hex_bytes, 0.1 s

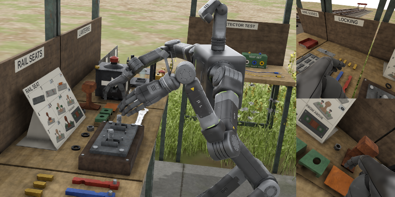R -141 712 2135, -1 100 0, -99 -1 12, 89, tips 15 -5 124, 24 97 125, 6 101 125, -10 40 66, -21 39 60. L -19 474 1367, -39 77 51, 79 0 61, 96, tips 15 12 123, 21 -106 124, 4 -106 125, -13 -107 122, -28 -104 102. Base. Camera 794, 2 31 95, 100 -6 0

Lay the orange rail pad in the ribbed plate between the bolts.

7AD84787A8087F580D1A08008008008008008007FF7E5801800800800800800800800800800800800800000800800800800800800800800800800800800800800800800800800
